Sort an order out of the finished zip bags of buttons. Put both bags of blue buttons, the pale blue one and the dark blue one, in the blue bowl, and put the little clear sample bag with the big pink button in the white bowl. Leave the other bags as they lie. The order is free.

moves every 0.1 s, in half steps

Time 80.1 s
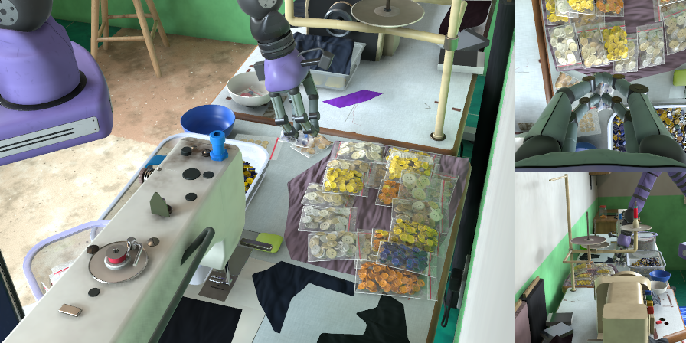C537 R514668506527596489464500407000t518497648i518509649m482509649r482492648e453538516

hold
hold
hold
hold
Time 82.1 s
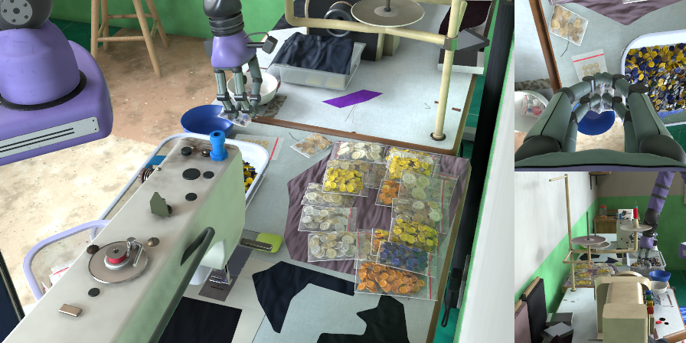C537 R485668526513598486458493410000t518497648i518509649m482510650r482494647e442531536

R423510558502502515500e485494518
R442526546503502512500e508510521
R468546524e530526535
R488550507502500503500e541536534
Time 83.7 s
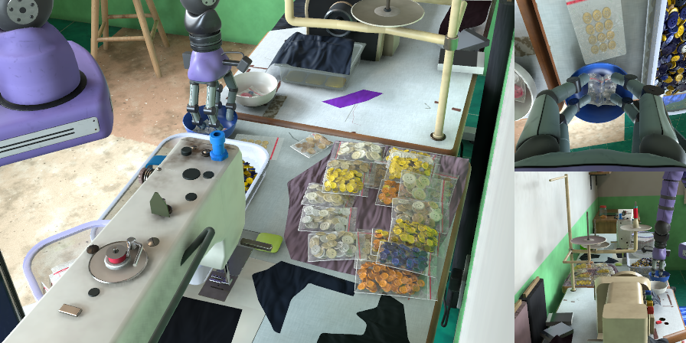C537 R472682537504599488458491410030t518477647i518523647m482524646r482476646e449539547

R501500497
hold
hold
hold
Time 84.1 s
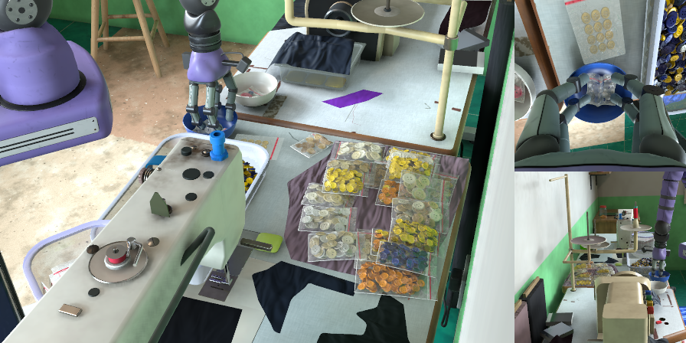C537 R472682536504599488458491410031t518477647i518524647m482524646r482476646e449539547

hold
hold
hold
R499498498
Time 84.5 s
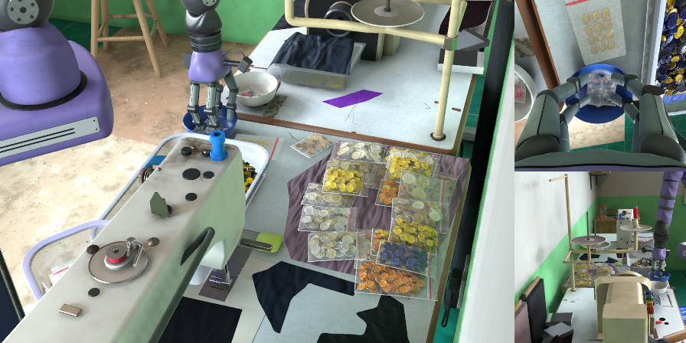C537 R472682537504599488458490410031t518477647i518524647m482524646r482476646e449539547

hold
hold
R499500503
hold
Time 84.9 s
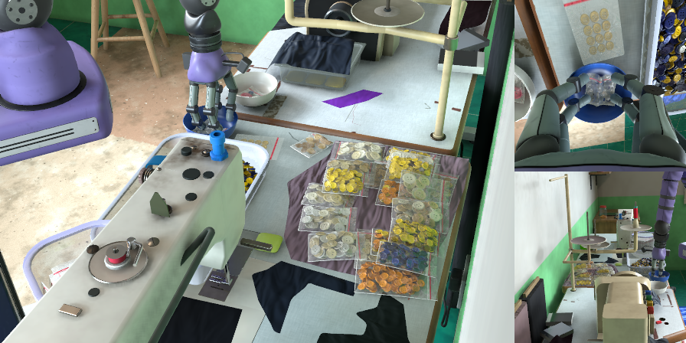C537 R472681536504599488458491410031t518477647i518523647m482524646r482476646e449538547

hold
R500500500
hold
R500498500i500499500m500499500r500501500
R500484500
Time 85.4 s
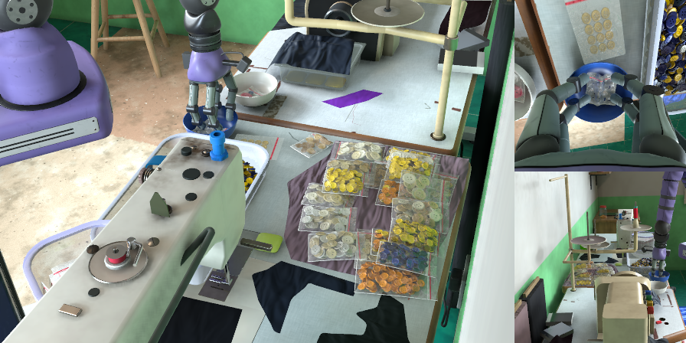C537 R472681536504599488458491410030t518477647i518523647m482524646r482476646e449538547

R502466499
R512450493500498496500
R532440488501494490500
R556454481502490485500
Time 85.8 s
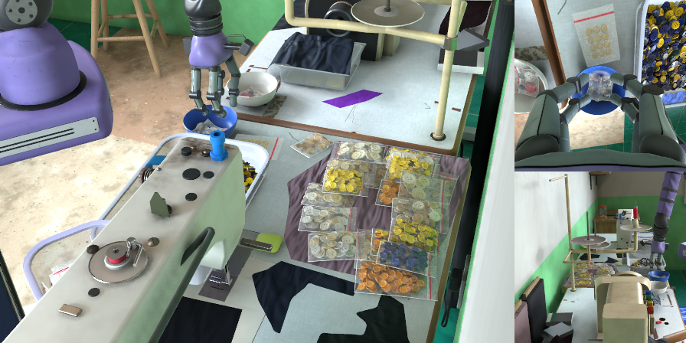C537 R475671535508599488459493409030t518477647i518523647m482523646r482477646e441531541

R575480474503488477500
R587498474503488475500
R587504474501486474500
R584506478500486472500
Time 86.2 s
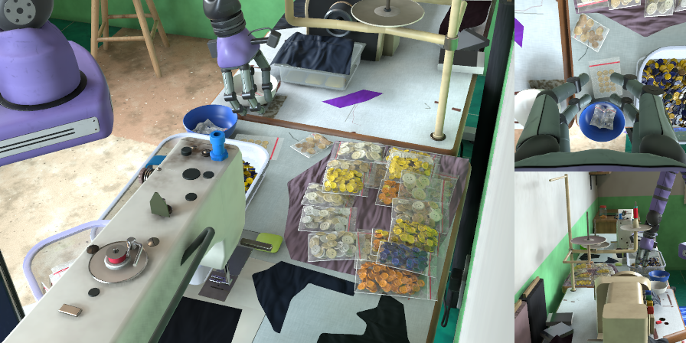C537 R494669529527596492468501405030t518477647i518523647m482523646r482477646e444533539

R588512483498486473500e538534536
R590518486494488474500e543548556
R587522490491490473500
R573520494491490477500
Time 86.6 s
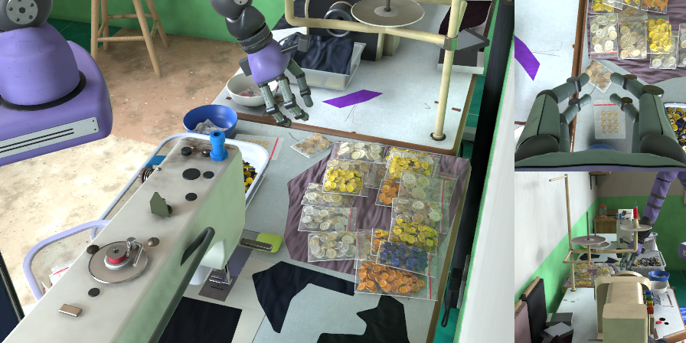C537 R514673526546588491478502403030t518477647i518523647m482523646r482477646e453542549

R554516496492492484500
R530508499496496489500
hold
hold
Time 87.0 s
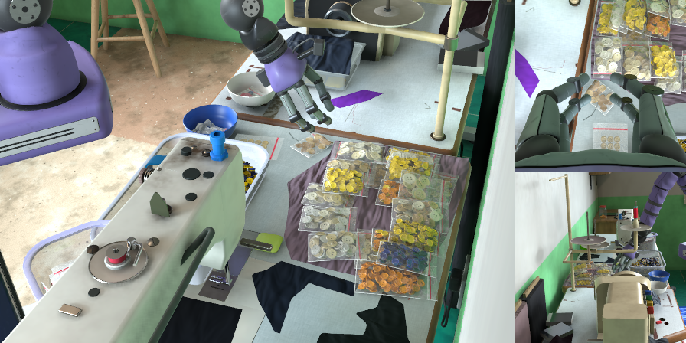C537 R522675525553584490482500402030t518477647i518523647m482523646r482477646e457548554

hold
hold
R498500501
hold
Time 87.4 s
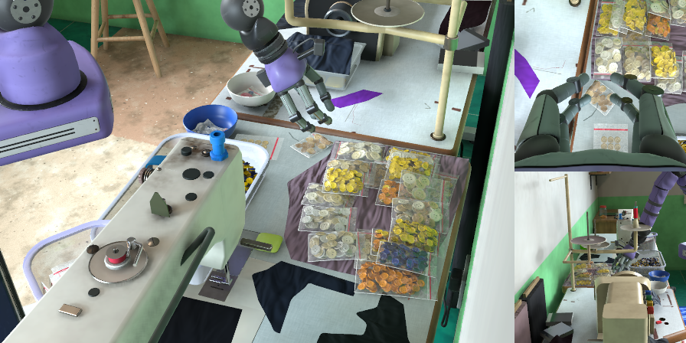C537 R522675525554584490481500402030t518477647i518523647m482523646r482477646e457548554

hold
R499500498
R498500501
hold
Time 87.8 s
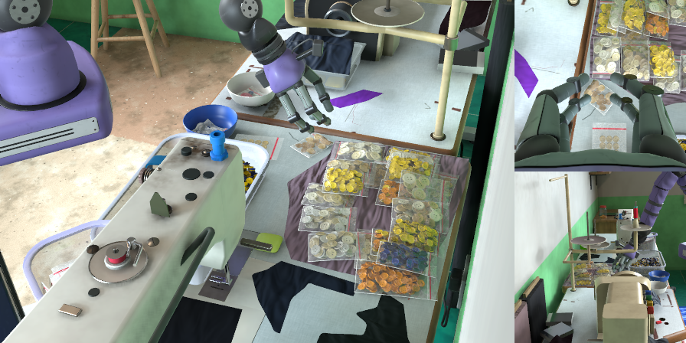C537 R521675525554584490482500402030t518477647i518523647m482523646r482477646e457548554

hold
R498530497t500501500
R496556493
R497550495e529548525
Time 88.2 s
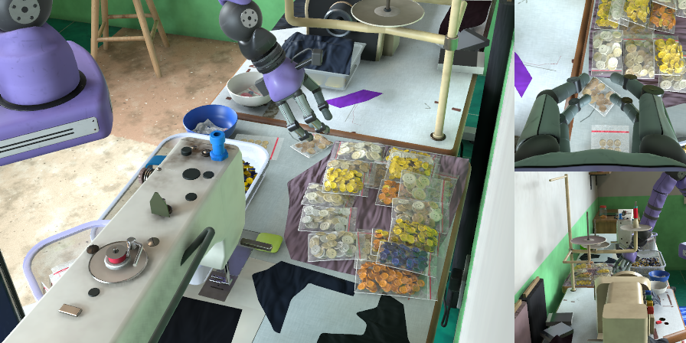C537 R521681525553584490482500402029t518478647i518523647m482523646r482477646e461554556

R498530497e517532518
R498516501
R497508499
R499504498
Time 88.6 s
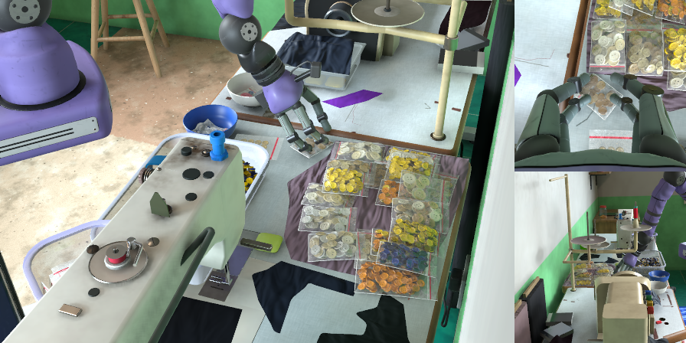C537 R521686525554584490482500402029t518478647i518523647m482523646r482477646e463559559

R501502497
R501500497
Rt500504500i500497500m500498500r500502500
Rt500506500i500495500m500496500r500504500
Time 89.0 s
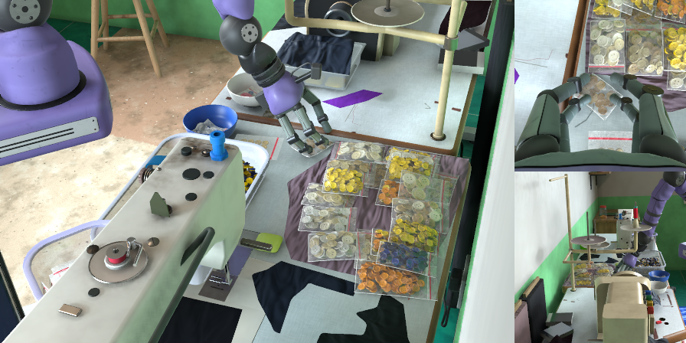C537 R521686524554584490481500402027t518479647i518522647m482522646r482477646e464559559

Rt500506500i500495500m500496500r500504500
R500500500t500506500i500495500m500496500r500505500
Rt500506500i500495500m500496500r500505500
Rt500506500i500495500m500496500r500504500
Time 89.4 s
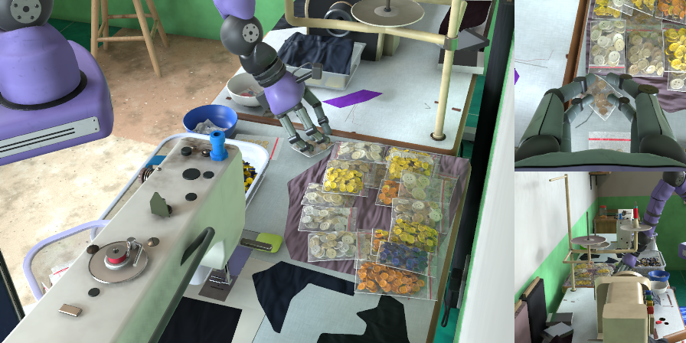C537 R521686525554584490481500402014t518486647i518517647m482519646r482481646e464559558

R498500501t500506500i500495500m500495500r500505500
Rt500506500i500495500m500495500r500505500
Rt500506500i500495500m500495500r500505500
Rt500506500i500495500m500495500r500506500
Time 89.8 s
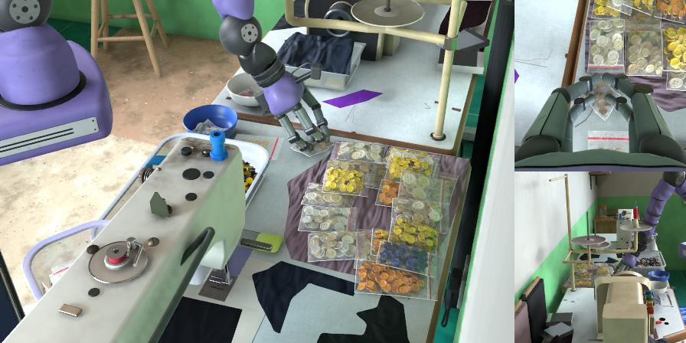C537 R521686524554584490481500402000t518495647i518510647m482514647r482485647e464559558

Rt500505500i500495500m500494500r500506500
Rt500504499i500494499m500494499r500507499
Ri500492499m500493499r500507499
Rm500493499r500507499
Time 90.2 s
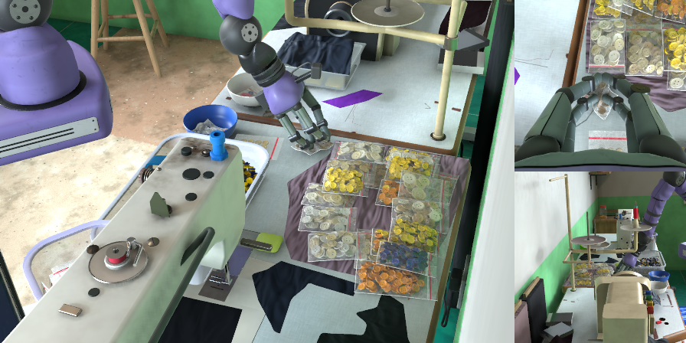C537 R521686525554584490481500402000t518496648i518509648m482509647r482490647e464559558

Ri500491498r500507499
Ri500492498m500493499r500507499
Rm500492499r500503499
Rt500507497i500491496m500493497r500507497
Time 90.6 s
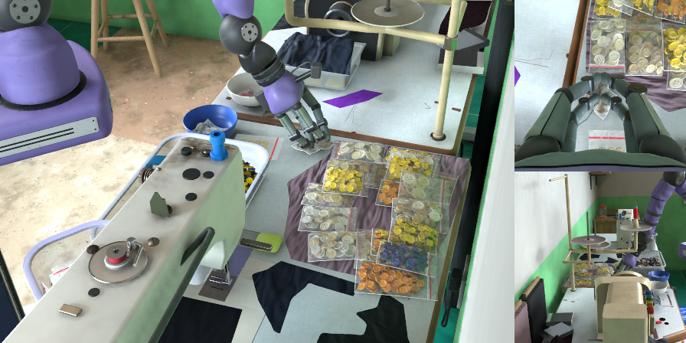C537 R521686525554584490481500402000t518495648i518507649m482507648r482491649e464558558

R502498499t500509496i500487494m500490495r500512495
R500492500r500512495
R499482498
R501472497t500509496
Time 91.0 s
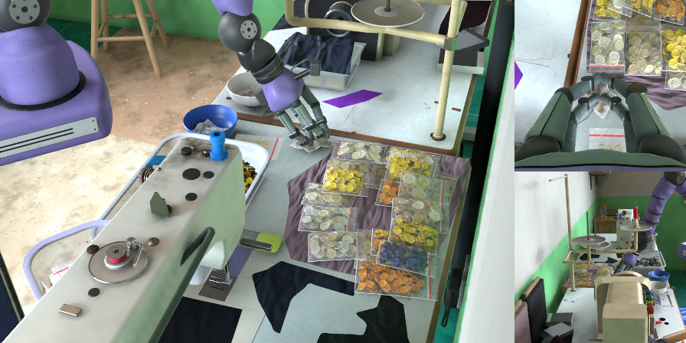C537 R520684525554584490482500402000t518495648i518507649m482507648r482490648e462557558

R500456493500496500500
R498442489500492500500
R495436484500488500500
R492440484500486500500e466448451
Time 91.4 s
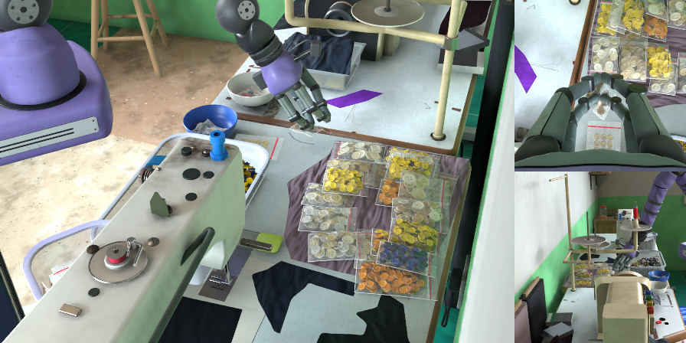C537 R520672523554584493487500401000t518495648i518507649m482507648r482490648e456546550

R496464489500490500500
R495488496
hold
hold
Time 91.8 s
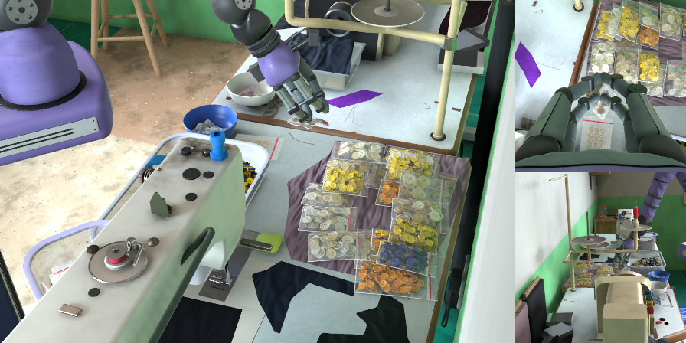C537 R519668521554584495491500400000t518495648i518507649m482507648r482491648e453541546

hold
hold
R503500505
R503500510
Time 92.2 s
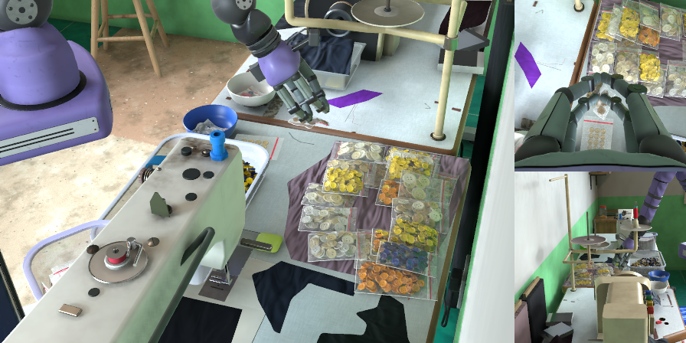C537 R520668521554584495491500400000t518495648i518507649m482507648r482490648e454542546

R502500508
hold
hold
R501498497
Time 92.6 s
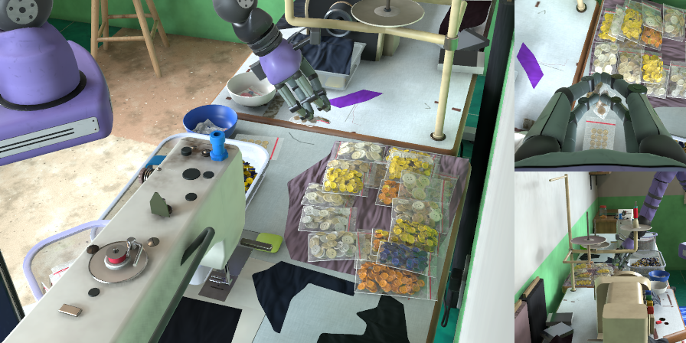C537 R520668522554584495492500400000t518495648i518507649m482507648r482490648e453542546

hold
R499500498
hold
hold
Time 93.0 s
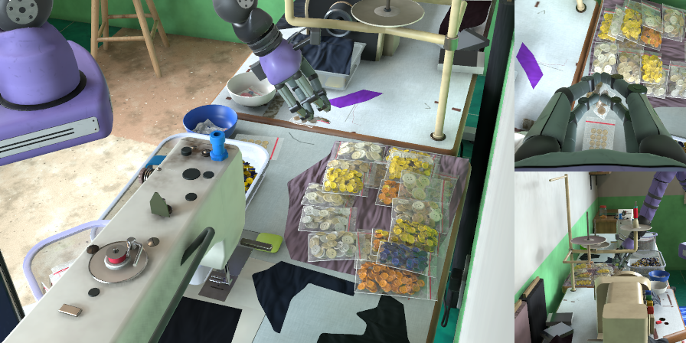C537 R520668522554584495492500400000t518495648i518507649m482507648r482490648e454542546

hold
hold
hold
hold
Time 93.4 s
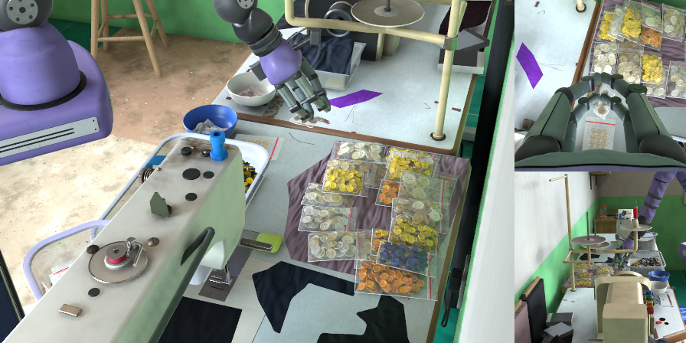C537 R520668522554584495492500400000t518495648i518507649m482507647r482490648e454542546

hold
R498498501
hold
hold
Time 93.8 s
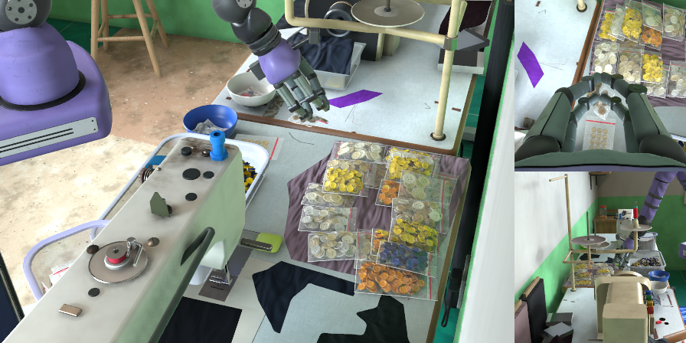C537 R520668522554584496492500400000t518495648i518507649m482507647r482490648e453542546

R502500499
R501500497
hold
R506500490500498500500
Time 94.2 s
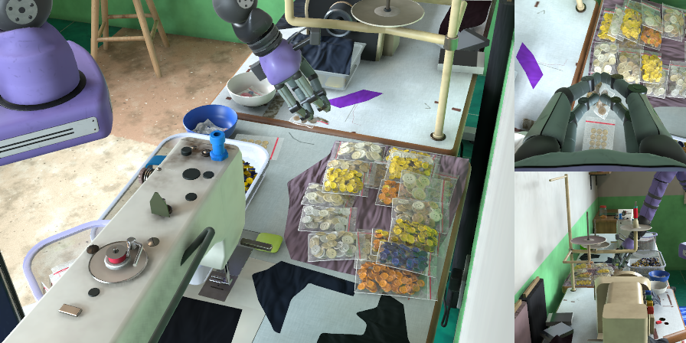C537 R520668522554584495491500400000t518495648i518507649m482507647r482490648e453542546

R514500473500492500500
R527500451499486503500
R540500430499482503500e526504403
R547500414501478502500e525510382
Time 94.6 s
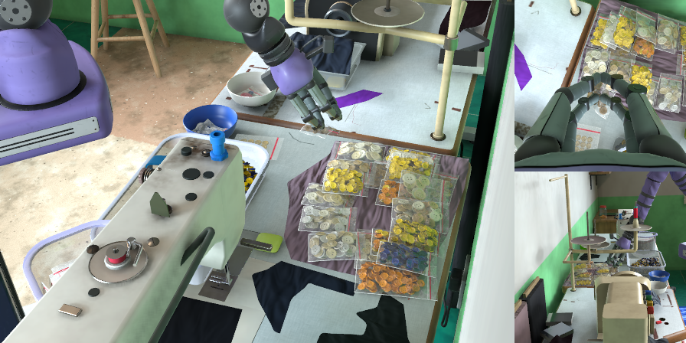C537 R526668512553585500501499400000t518495648i518507649m482506647r482490648e458542532

R549502410502476503500e519516375
R548500409499476503500e514524387
R550500408499476503500e518532417
R548506409499478503500e530544445
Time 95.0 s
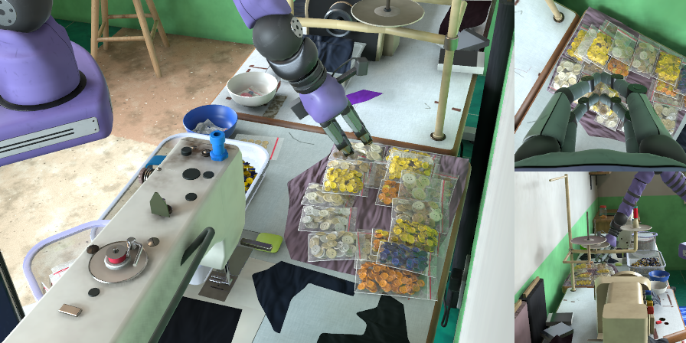C537 R537668492551586510519500402000t518495648i518507649m482506647r482490648e462547509

R544520413499478503500
R535532430499482503500
R520546455498490501500
R508548479
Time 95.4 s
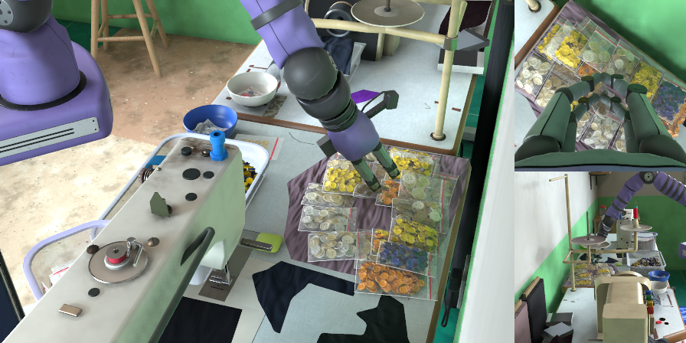C537 R544676477547587515531500405000t518496648i518507649m482506647r482491648e470560501

R503538489
R502528496
R501518497
R499510498t500507497i500490495m500493497r500510496
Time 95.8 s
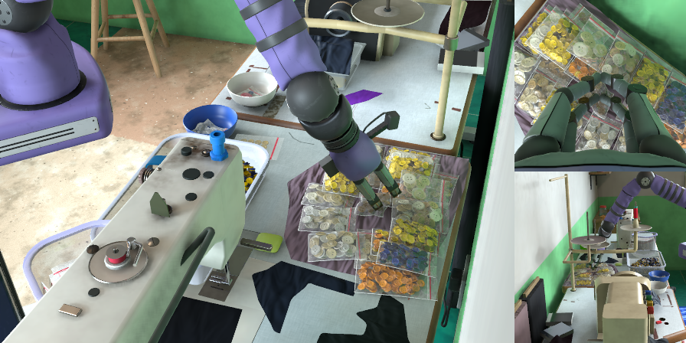C537 R545683475548587515531500405000t518496648i518507649m482506647r482491648e472565498

Rt500498498i500499497m500502498r500501497
R499498498t500487498i500511498m500512499r500490498
Rt500484499i500515499m500516500r500485500
Rt500486500i500514500m500514501r500486501
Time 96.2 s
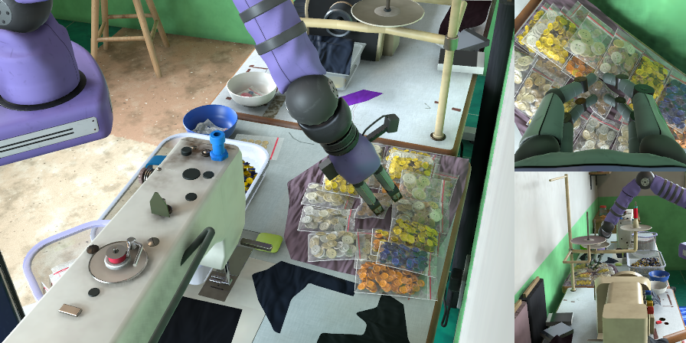C537 R545683474548587515531499405014t518484647i518515647m482516646r482485646e472565497

Rt500493500m500507500
Rr500497500
hold
hold
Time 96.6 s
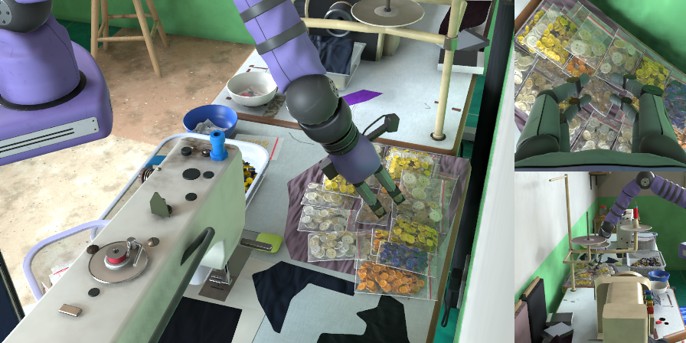C537 R545683475548587515531499405029t518477647i518522647m482522646r482477647e472565498

hold
hold
hold
R498500497
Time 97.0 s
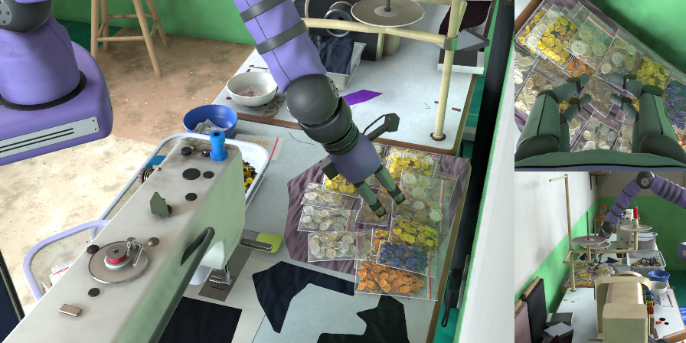C537 R545683475548587515531499405029t518477647i518522647m482522646r482477647e472565498

hold
hold
hold
hold
R500498500
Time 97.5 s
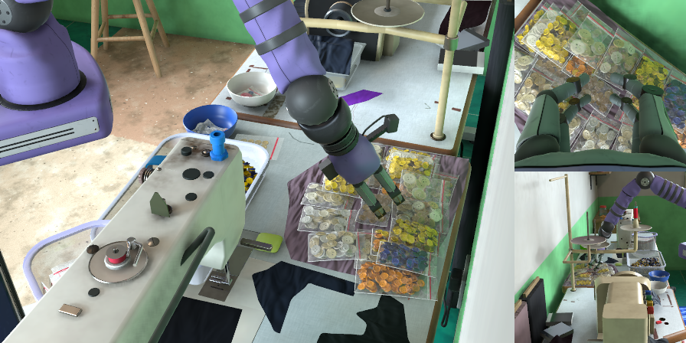C537 R545683474548587515531499405029t518477647i518522647m482522646r482477647e472565498

hold
hold
R497498499
hold
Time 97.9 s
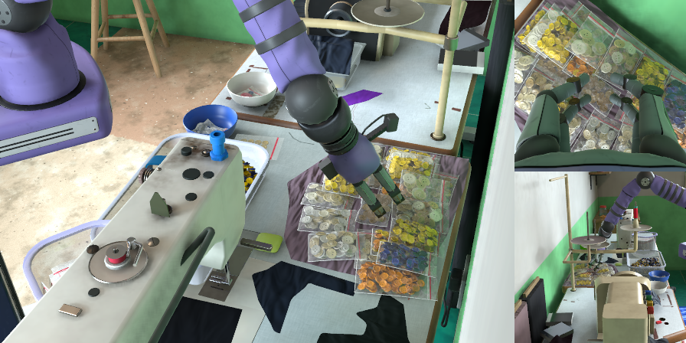C537 R544683475548587515531499405029t518477647i518522647m482522646r482477647e472565498

hold
R501500497
hold
hold
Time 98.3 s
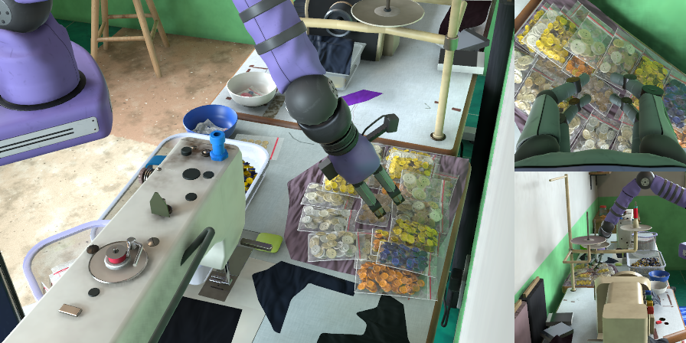C537 R545683474548587515531499405029t518477647i518522647m482522646r482477647e472565498

hold
hold
hold
R498496501i500501500m500501500
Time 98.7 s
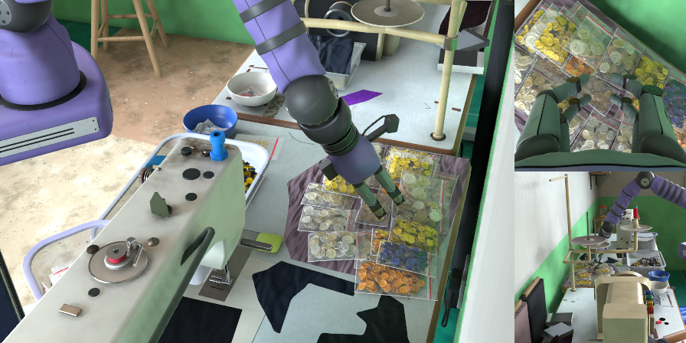C537 R545683474548587515531499405029t518477647i518522647m482522646r482477647e472565498

R497480502t500498500i500502500m500502500r500498500
R495460499502502499500
R495450487502510492500r500499500e472462491
R495448475501520486500e462456476
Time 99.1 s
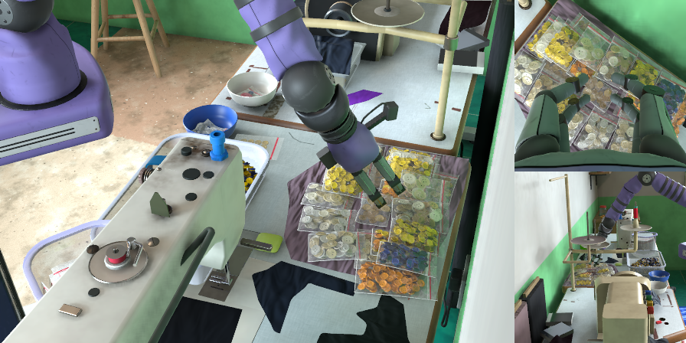C537 R544676473551585514528499404032t518476647i518524647m482524646r482476647e468560498

R495458468500526481500e466466474
R500476469500530481500e475480478
R503490470502532487500
R504492467502532492500
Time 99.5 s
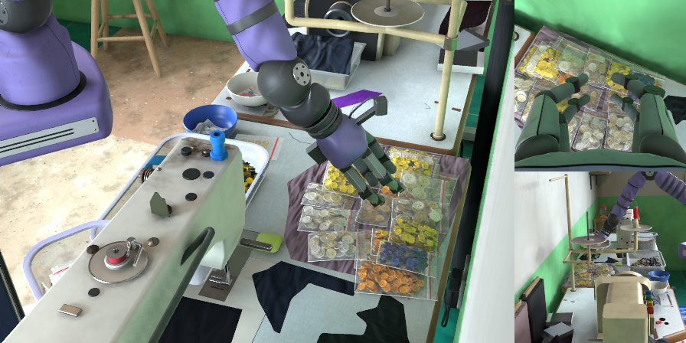C537 R544669465562578501505498400033t518475647i518524647m482524646r482476647e462554493

R506494471501534495500
R508498470501536497500
R508498467499536498500
R508500467500536500500
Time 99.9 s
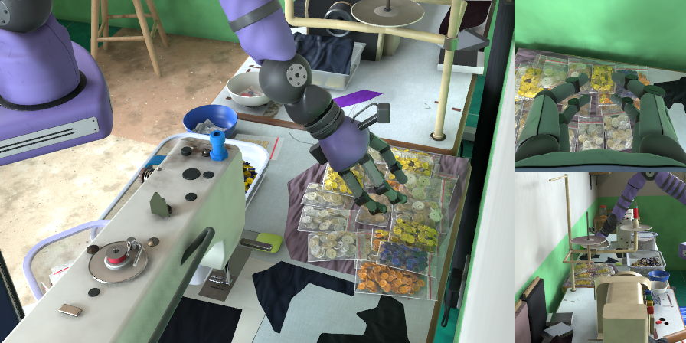C537 R545669458563576485478499402033t518475647i518524647m482524646r482476647e465555498

R509500469501536502500
R508500467501536502500
R509500469503534501500
R507500468501534502500
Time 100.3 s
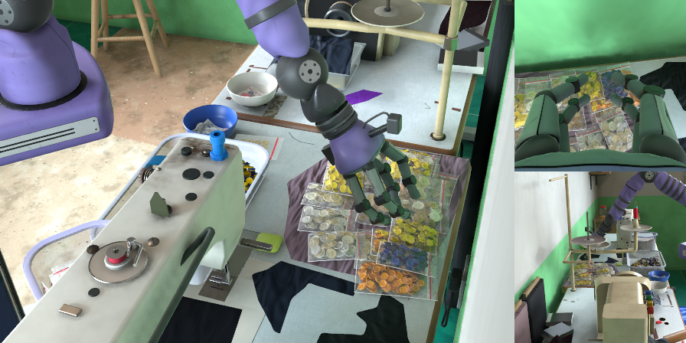C537 R547669451556577470453500412033t518475647i518524647m482524646r482476647e468557502

R510502466501536502500
R512502470501534502500
R507500473501528502500
R504498479501520502500
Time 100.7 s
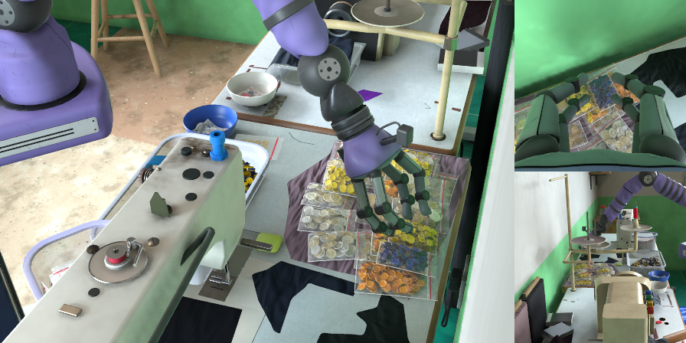C537 R549669444546579459433500426033t518475647i518524647m482524646r482476647e472562504

R504500491500510500500
hold
hold
R498500501500500500500
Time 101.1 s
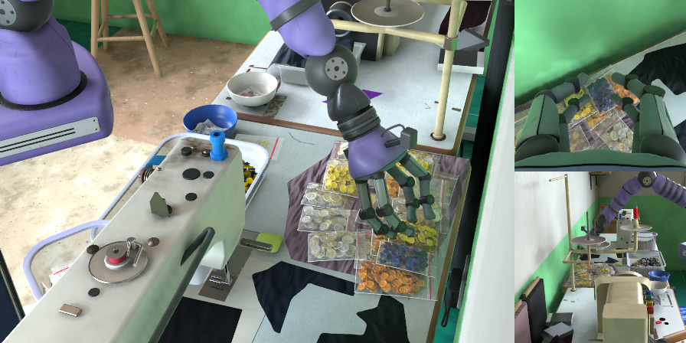C537 R550669443544579456429500429033t518475647i518524647m482524646r482476647e473563505

hold
hold
hold
R503498510
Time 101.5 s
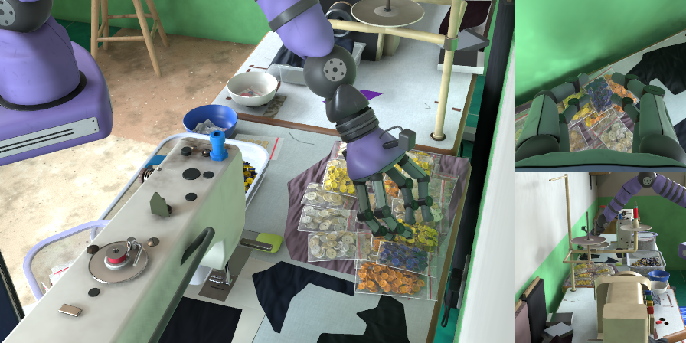C537 R549670442543579456429500430033t518475647i518524647m482524646r482476647e472563504

R505500513
R504500507
hold
hold
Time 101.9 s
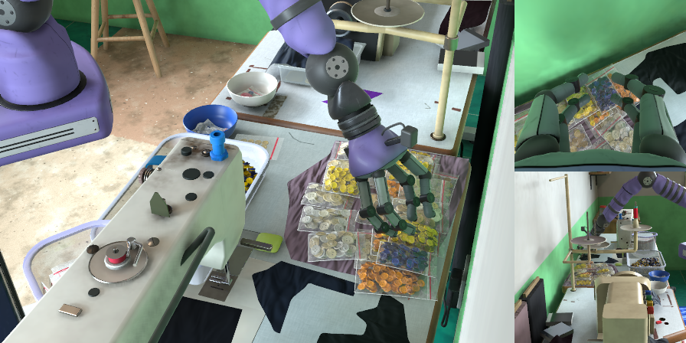C537 R550670444544579457429500429033t518475647i518524647m482524646r482476647e473563506

hold
R498500497
hold
hold
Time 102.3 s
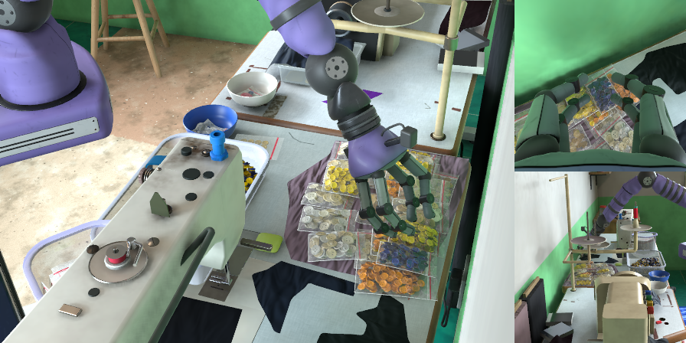C537 R550670444544579457429500429033t518475647i518524647m482524646r482476647e473563506

hold
hold
R506532490496500505500i500499500r500501500
R511560479491500508500t500504499i500494498m500495499r500507498
R510558485492500507500t500502500i500498500m500498500r500502500
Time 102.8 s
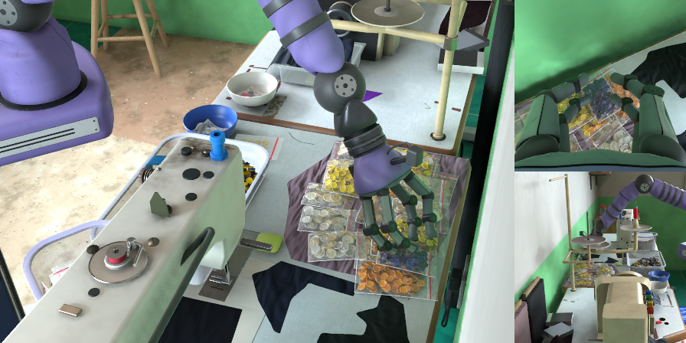C537 R551678441540579454429494429028t518477646i518521646m482522646r482479646e477570506

R502534496t500503499i500497499m500497499r500504499
R496516498t500500501i500502501m500501501r500498501
R500512500
R500508500
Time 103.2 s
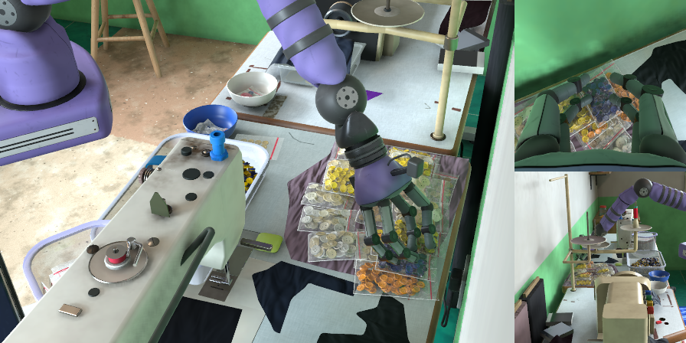C537 R551682441540579453430494429028t518478647i518522647m482522647r482479647e479575507

R499502498r500498500
hold
Rt500506500i500495500m500495500r500505500
R500500500r500505500
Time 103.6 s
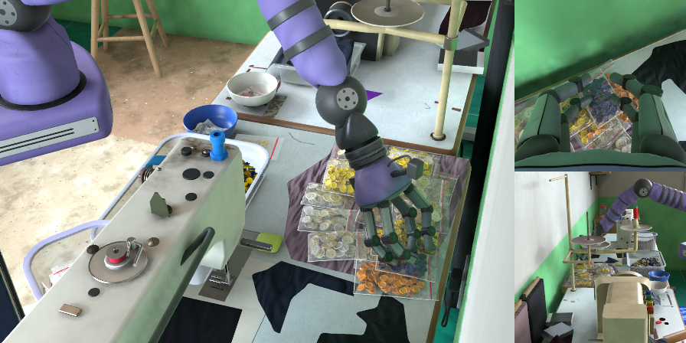C537 R551682440540579453429494429023t518481647i518521647m482520647r482480647e479575507

Rt500506499i500495500m500495500r500505500
Rt500506500i500495500m500495500r500505500
Rt500506500i500495500m500495500r500505500
Rt500505500i500495500m500494500r500505500
